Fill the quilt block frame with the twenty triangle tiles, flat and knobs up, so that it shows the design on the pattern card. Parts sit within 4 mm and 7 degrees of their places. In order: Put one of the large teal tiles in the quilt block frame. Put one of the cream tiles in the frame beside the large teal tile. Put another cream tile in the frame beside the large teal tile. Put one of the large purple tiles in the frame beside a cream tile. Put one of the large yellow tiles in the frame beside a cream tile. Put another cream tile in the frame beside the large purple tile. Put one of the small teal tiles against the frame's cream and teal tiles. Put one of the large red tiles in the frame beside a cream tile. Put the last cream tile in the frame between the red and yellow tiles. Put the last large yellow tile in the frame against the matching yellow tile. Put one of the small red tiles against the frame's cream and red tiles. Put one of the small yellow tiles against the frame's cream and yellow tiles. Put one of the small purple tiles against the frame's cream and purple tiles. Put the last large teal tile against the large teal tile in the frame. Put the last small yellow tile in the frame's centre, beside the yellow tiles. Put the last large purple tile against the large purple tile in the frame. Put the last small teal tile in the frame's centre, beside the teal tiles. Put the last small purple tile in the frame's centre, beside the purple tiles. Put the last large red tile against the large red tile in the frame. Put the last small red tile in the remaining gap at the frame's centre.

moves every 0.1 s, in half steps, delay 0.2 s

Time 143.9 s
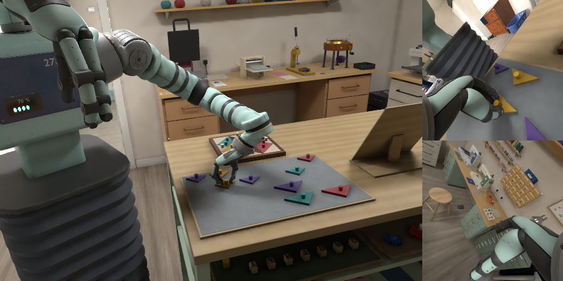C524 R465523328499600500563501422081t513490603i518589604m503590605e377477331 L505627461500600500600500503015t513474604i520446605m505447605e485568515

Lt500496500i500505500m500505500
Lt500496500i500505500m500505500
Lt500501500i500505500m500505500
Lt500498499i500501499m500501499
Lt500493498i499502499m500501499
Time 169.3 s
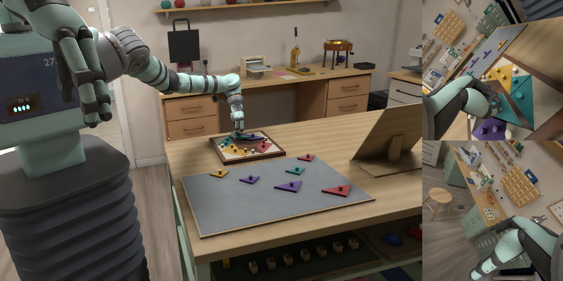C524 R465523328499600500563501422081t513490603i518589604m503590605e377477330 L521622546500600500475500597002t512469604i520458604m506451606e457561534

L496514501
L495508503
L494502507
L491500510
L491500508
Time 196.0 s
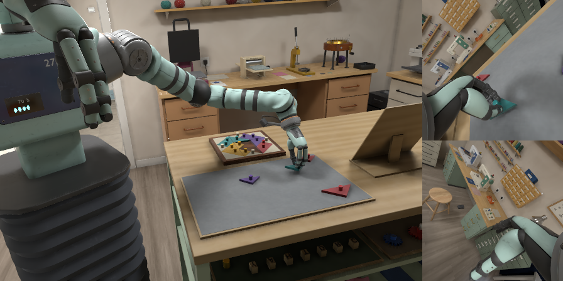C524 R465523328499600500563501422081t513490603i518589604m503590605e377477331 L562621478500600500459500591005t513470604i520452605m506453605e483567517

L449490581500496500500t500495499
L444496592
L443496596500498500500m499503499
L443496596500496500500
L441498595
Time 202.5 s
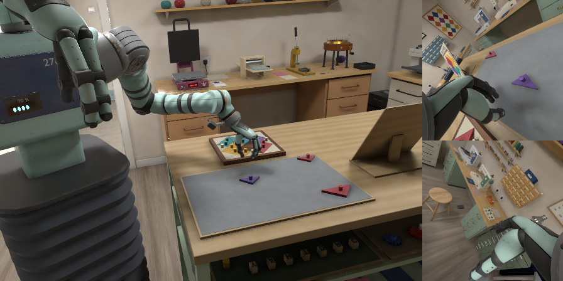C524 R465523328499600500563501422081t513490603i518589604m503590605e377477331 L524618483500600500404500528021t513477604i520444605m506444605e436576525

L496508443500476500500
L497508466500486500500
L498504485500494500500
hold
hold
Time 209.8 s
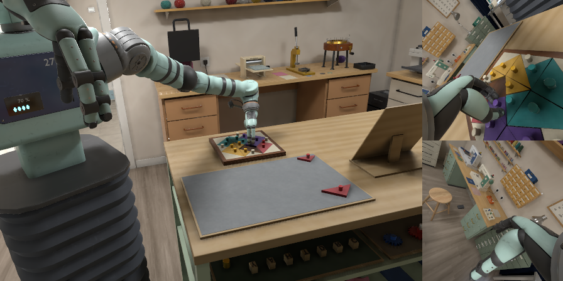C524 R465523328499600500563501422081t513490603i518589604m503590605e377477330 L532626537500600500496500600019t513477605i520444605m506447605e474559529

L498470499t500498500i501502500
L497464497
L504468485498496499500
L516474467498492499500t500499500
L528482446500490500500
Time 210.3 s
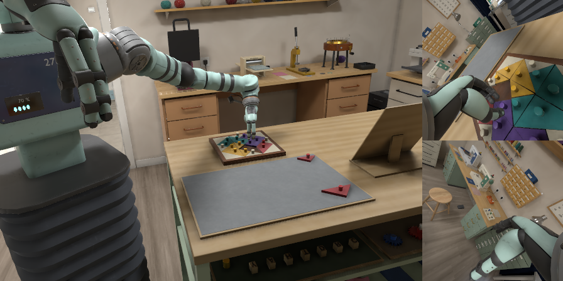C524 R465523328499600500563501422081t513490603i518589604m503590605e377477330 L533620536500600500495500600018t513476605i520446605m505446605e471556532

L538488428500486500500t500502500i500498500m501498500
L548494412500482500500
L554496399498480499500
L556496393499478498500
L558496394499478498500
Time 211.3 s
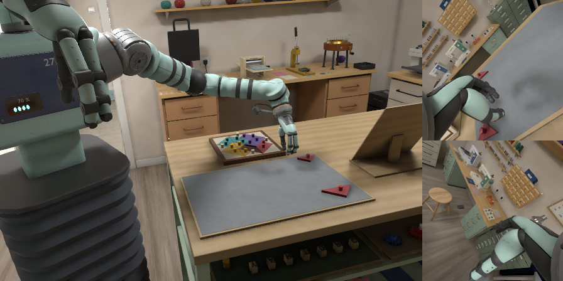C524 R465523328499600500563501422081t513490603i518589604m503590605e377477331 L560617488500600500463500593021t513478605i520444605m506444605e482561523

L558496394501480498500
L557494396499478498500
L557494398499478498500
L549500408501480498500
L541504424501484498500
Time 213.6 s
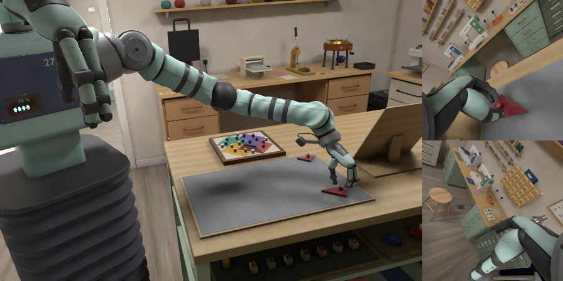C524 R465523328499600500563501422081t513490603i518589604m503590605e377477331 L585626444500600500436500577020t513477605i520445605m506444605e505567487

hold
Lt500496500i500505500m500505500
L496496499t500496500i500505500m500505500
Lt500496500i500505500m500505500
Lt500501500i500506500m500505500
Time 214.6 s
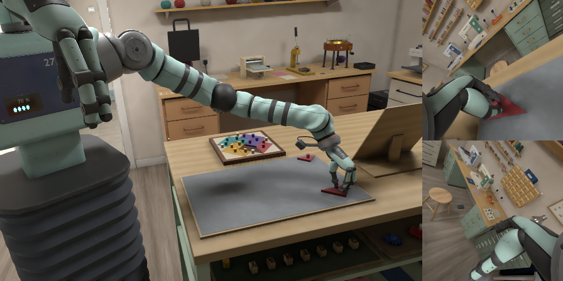C524 R465523328499600500563501422081t513490603i518589604m503590605e377477331 L585627444500600500436500577004t513470604i520453605m505452605e505567487

L495472503500498500500i499505499
L488462513500488500500
L480456527500476500500
L466466544500462500500
L456478560500448500500
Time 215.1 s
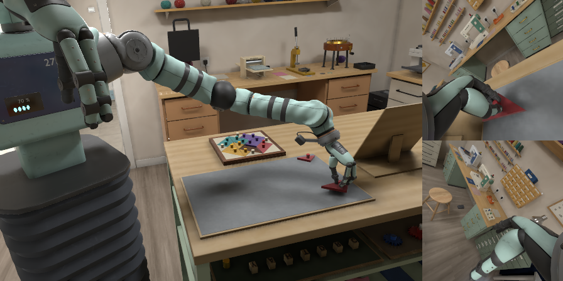C524 R465523328499600500563501422081t513490603i518589604m503590605e377477331 L584621446500600500431500573004t513469605i520454606m505453605e503565496

L445488574498436499500
L441494583498428501500t499494498i500502499e440502570
L440496587499426502500e434516554
L442498587500424500500
L441498589500422500500
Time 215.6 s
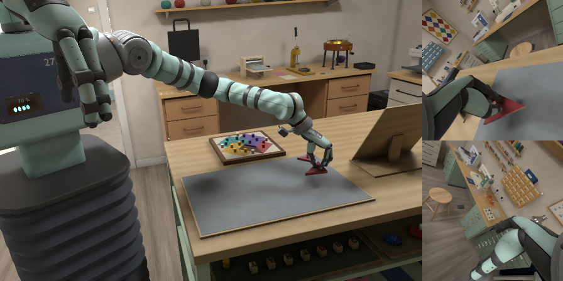C524 R465523328499600500563501422081t513490603i518589604m503590605e376477331 L573617463500600500405500531003t513469605i520455605m505452605e491562514

L438498590500422500500
L438500590502422501500
L441500589502422501500
L439500589501422502500
L438500590501422502500e457534492
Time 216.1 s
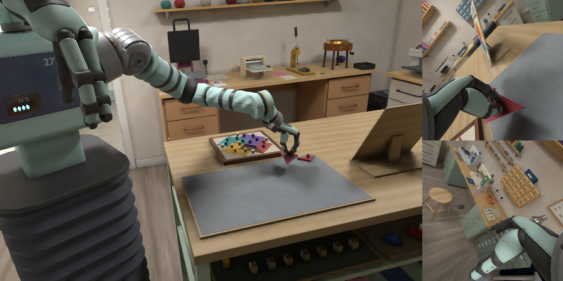C524 R465523328499600500563501422081t513490603i518589604m503590605e377477330 L557617487501600499408500460003t513469605i520455605m505452605e474569522

L438500590501422502500e460536486
L440500587501424502500e465540477
L444506578501432502500
L453510563501444502500
L466512544501460502500t498494498i499501500
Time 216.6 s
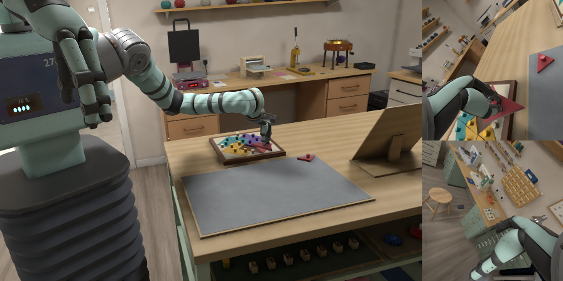C524 R465523328499600500563501422081t513490603i518589604m503590605e377477331 L539617514501600499464500407003t513469605i520455605m505452605e459580519

L478512527501476502500
L488508511501488502500
hold
hold
hold
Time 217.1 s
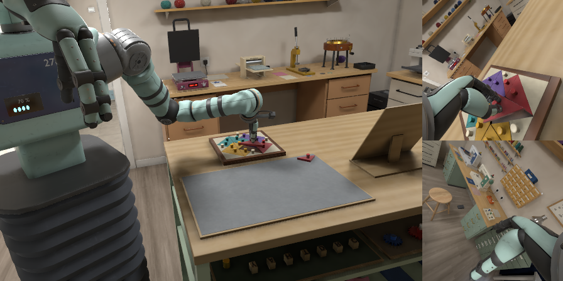C524 R465523328499600500563501422081t513490603i518589604m503590605e377477331 L533620523501600500490500401003t512469604i520455606m505452605e457584515

L496508499500510500500
L496518499500520500500
L498518499500514500500
L498516499e499490510
L498512499498502499500
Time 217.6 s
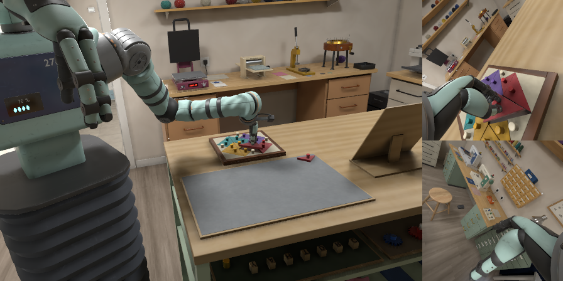C524 R465523328499600500563501422081t513490603i518589604m503590605e377477331 L533623523500600501482501402003t512469604i520455606m505452605e456582518

L498508499
L498506499
L498502499
hold
L496498501
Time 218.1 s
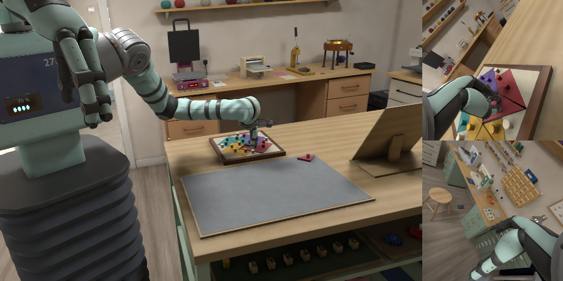C524 R465523328499600500563501422081t513490603i518589604m503590605e377477331 L533626522500600500480500402003t512469604i520455606m505452605e456581519

hold
hold
hold
L501496498500498500500
L501494496500496500500
L499496498500496500500
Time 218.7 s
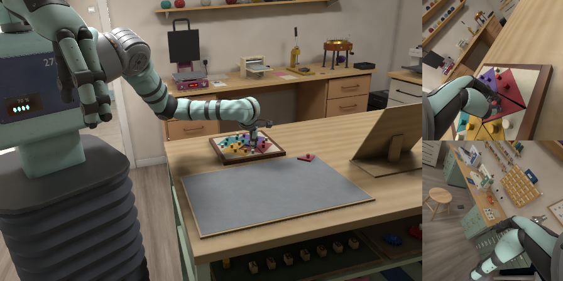C524 R465523328499600500563501422081t513490603i518589604m503590605e377477331 L533627522500600500480500402003t512469604i520455606m505452605e456581519

Lt499495499m500503499
L498498499t500498500i500501500m500501500
Lt500501500i500499500m500499500
Li500498500m500499500
Lt500502500i500498500m500498500
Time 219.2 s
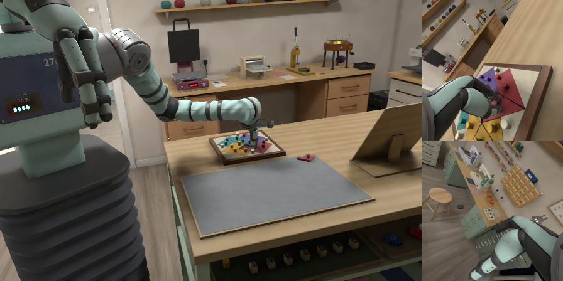C524 R465523328499600500563501422081t513490603i518589604m503590605e377477331 L533626522500600500483500402005t512470605i520454606m505451606e457582518

Lt500503500i500497500m500497500
Lt500506500i500493500m500494500
Lt500506500
Lt501506500m500497500
hold
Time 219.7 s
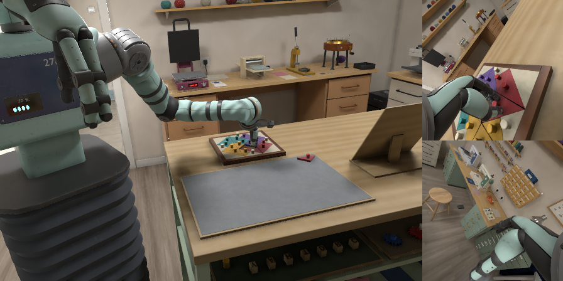C524 R465523328499600500563501422081t513490603i518589604m503590605e377477331 L533627522500600500482500402013t512473605i520449606m505447606e457582518

hold
L498488499
L498478501t500499500
L496470501t500498500m500501500
L499466498500502500500t500497500
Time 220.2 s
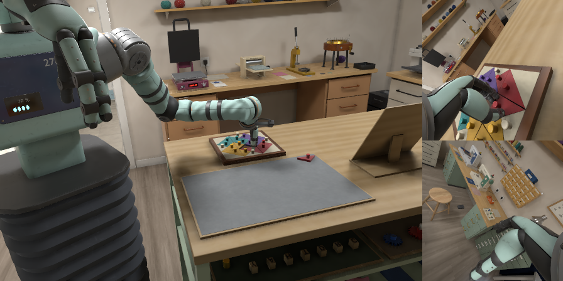C524 R465523328499600500563501422081t513490603i518589604m503590605e377477331 L534625522500600500482500402020t513478605i520446606m505445606e457582518

L511468491500510500500
L527474485500518500500
L547482474500532500500
L567488463500546500500t500502500i500498500m500498500e546462522
L582492455501556498500e557454520
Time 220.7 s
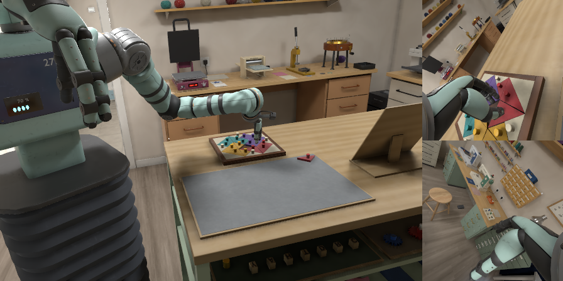C524 R465523328499600500563501422081t513490603i518589604m503590605e377477331 L538618519500600500472500404017t513475605i520446606m505446606e459581518

L592494448501562498500
L595496446498566499500t500501500
L595496446498566499500
L585498452499558498500
L569504462499548498500
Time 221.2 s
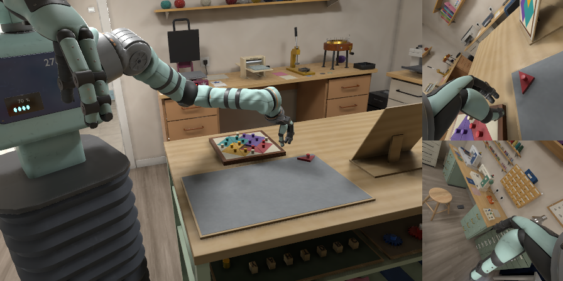C524 R465523328499600500563501422081t513490603i518589604m503590605e377477331 L565618505499600501422499438020t513477605i520444606m505444606e478568520

L547506474499536498500
L528506483499522498500
L512504493499510498500
L502498499499504498500
hold
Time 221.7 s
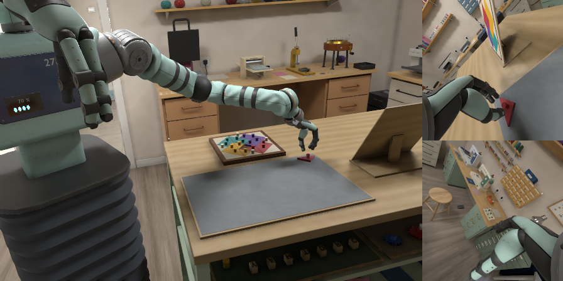C524 R465523328499600500563501422081t513490603i518589604m503590605e377477330 L577620498500600500407500462021t513477604i520444606m505444606e486566516

L496496499
L496498499
L496508499
L496516499
L498520499
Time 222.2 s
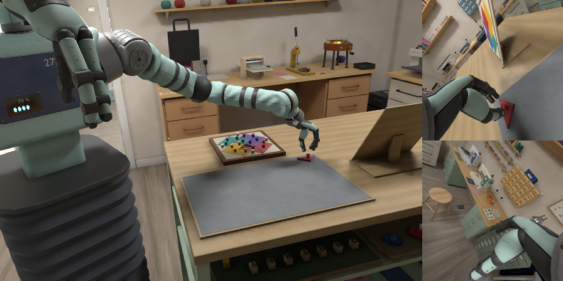C524 R465523328499600500563501422081t513490603i518589604m503590605e377477331 L578621498500600500407500463021t513477604i520444606m505444606e486566516

L498522499t500499500i500502500m500501500
L496516499m500502500
L498508501t500497500i500504500m500503500
L498502501t500495500i500507500m500506500
Lm500506500
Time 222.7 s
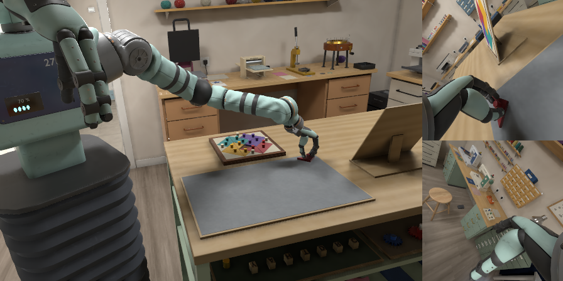C524 R465523328499600500563501422081t513490603i518589604m503590605e377477331 L578626498500600500407500463018t513476605i520446606m505445606e486568514

Lt500495500i500507500m500506500
Lt500495500i500507500m500506500
Lt500495500i500506499m500506499
Lt500497499i499503499m500502499
Lt500494497i499503498m500502498
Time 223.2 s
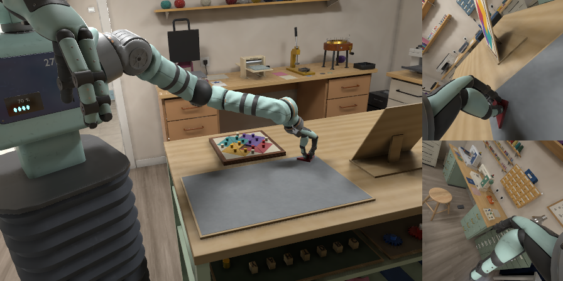C524 R465523328499600500563501422081t513490603i518589604m503590605e377477331 L578627498500600500407500463005t513471605i521454606m505453606e486568514

hold
hold
Lt500495499i499502499
L496484499
L496470501500502500500
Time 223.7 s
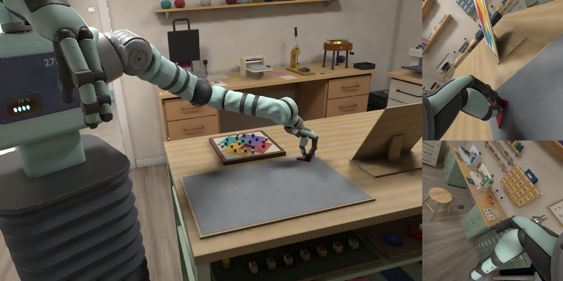C524 R465523328499600500563501422081t513490603i518589604m503590605e377477331 L578627498500600500407500463004t513471604i520455605m505453605e486568514

L492460506500510500500
L485458508500522500500
L476466512500536500500
L468478518500550500500
L462488522499562502500
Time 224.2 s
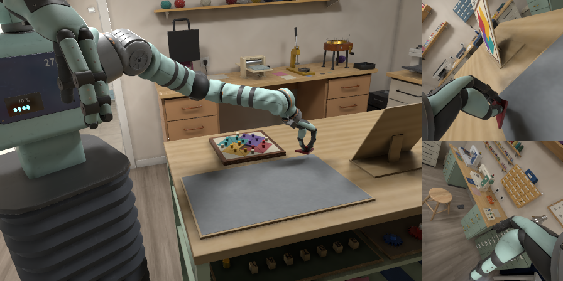C524 R465523328499600500563501422081t513490603i518589604m503590605e377477331 L575619499500600500402500479004t513470604i520455605m505453605e483563521

L457494525499570502500
L457496527499572502500
L458496530500574500500
L458496530498574499500
L456498529498574501500
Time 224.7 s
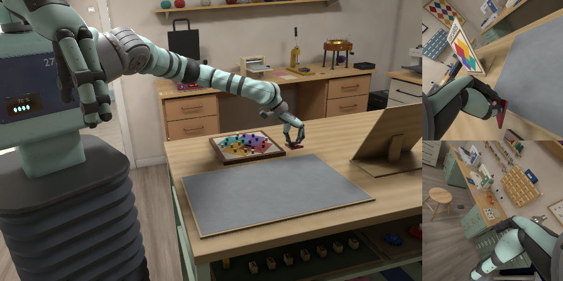C524 R465523328499600500563501422081t513490603i518589604m503590605e377477330 L565617505499600501406499535004t513470604i520455605m505453605e477553530

L457498527498574501500
L457496527498574499500
L457496527500574500500
L457498525499574502500
L457498525499574502500
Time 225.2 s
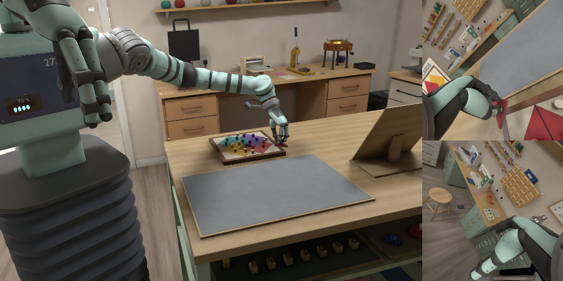C524 R465523328499600500563501422081t513490603i518589604m503590605e377477330 L554617513501600500451500587004t513470604i520455605m505453605e474556530

L457498527501574502500
L455498527501574502500
L455498527501574502500
L455496527501574502500
L457496527502574501500
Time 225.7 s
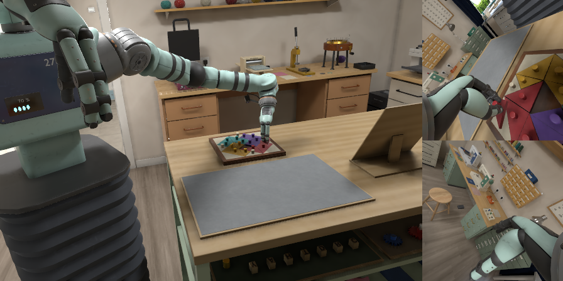C524 R465523328499600500563501422081t513490603i518589604m503590605e377477330 L542617521501600500526500597004t513470604i520455605m505453605e483555526

L457498527502574501500
L455498527501572502500
L460502524501564502500
L467506520501554502500
L475508514501538502500
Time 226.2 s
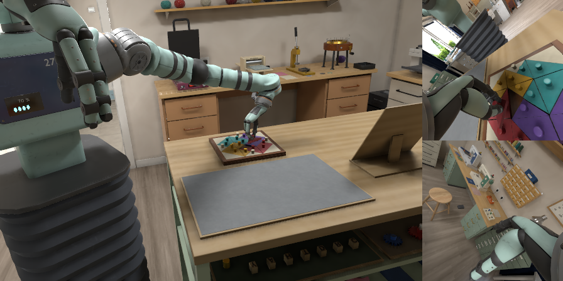C524 R465523328499600500563501422081t513490603i518589604m503590605e377477330 L532617527501600500577500564004t513470604i520455605m505453605e484553525

L483508508500524500500t501494499i500502500
L491504504500512500500
hold
hold
L498506501
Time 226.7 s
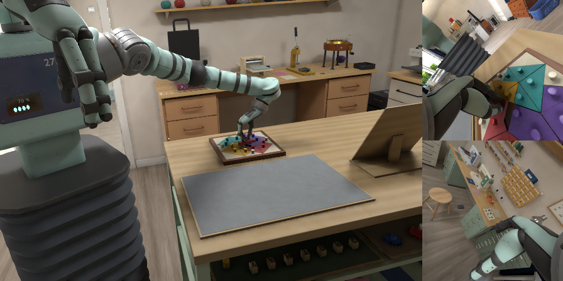C524 R465523328499600500563501422081t513490603i518589604m503590605e377477330 L528620530500600500591500542004t513470605i521454606m505453605e482554526

L498516501500502500500
L498518499
L498516499
L498514499
L496510499
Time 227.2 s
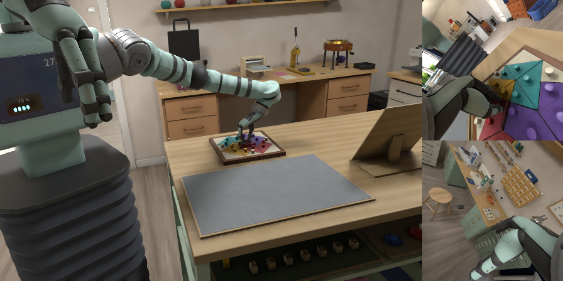C524 R465523328499600500563501422081t513490603i518589604m503590605e377477330 L528624530500600499591500541004t514470605i521454606m505453605e484557524

L496508499
L498502501
hold
hold
hold
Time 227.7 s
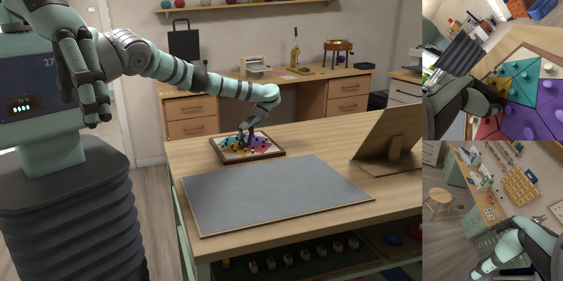C524 R465523328499600500563501422081t513490603i518589604m503590605e377477330 L528626530500600500591500541004t514470605i521455606m505453605e484559522

L498500499501502498500
L498500499500504500500t500496498i499502499m500502499
L498500499500504500500t500499500i500501500m500501500
Lt500501500i500499500m500499500
Lt500501500i500498500m500498500
Lt500502500i500497500m500498500
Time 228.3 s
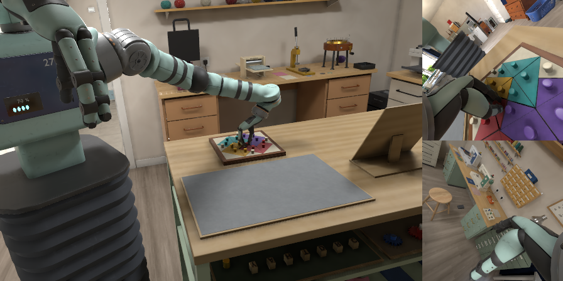C524 R465523328499600500563501422081t513490603i518589604m503590605e377477331 L528626530500600500592500539005t514471605i521455606m505453606e484559522

Lt500503500i500496500m500497500
Lt500506500i500492500m500494500
Lt500507500i500490500m500493500
Lt499507500i500490500m500494500
Lm500496500
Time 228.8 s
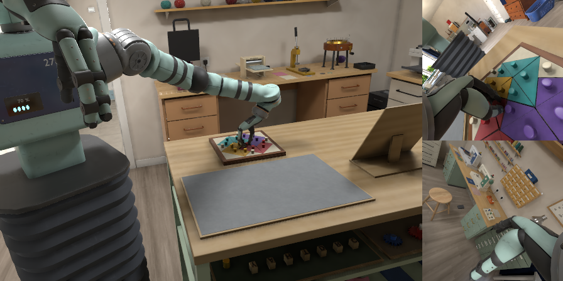C524 R465523328499600500563501422081t513490603i518589604m503590605e377477331 L528626530500600500592500539010t514472605i520452605m505449605e484559522

L498496501m500497500
L498488501t500499500i500498500m500499500
L498480501t500493499i500503500m500503500
L496470499
L494464498t500499500i500501500m500501500
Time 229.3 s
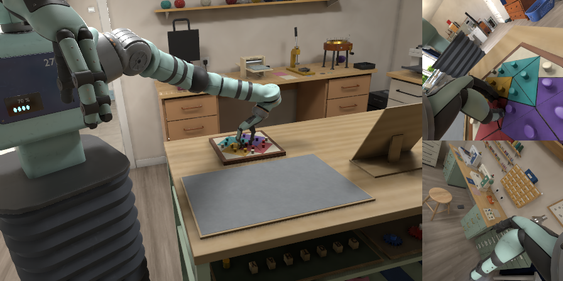C524 R465523328499600500563501422081t513490603i518589604m503590605e377477331 L528626530500600500592500539023t513478604i520442605m505443605e484559523

L493468496500506500500t500501500m500501500
L488472492500514500500t500498500i500502500m500502500
L481468486500522500500t500501500i499500500m501500500
L474458482500530500500t501500500m500499500e482462528
L469450477498538501500t500509502i500492502m500491502e479448529
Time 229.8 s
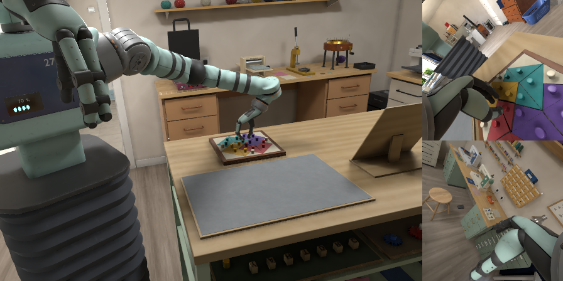C524 R465523328499600500563501422081t513490603i518589604m503590605e377477330 L527618529501600500594499534015t513473604i520445605m505446605e481553527

L465444475498542501500t500525502i501477502m500476502
L467448476499540502500t500535499i501471500m500471501
L473458480499532502500t500529497i500478498m500474498
L481468486499522502500i500487497
L488478492499514502500
